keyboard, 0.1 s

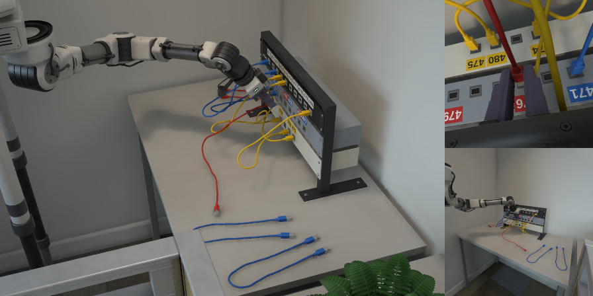R 107 936 1538, 57 80 17, -28 0 96, 12. Base. Camera 1111, -2 58 81, 100 4 0

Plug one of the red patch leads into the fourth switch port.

> x12
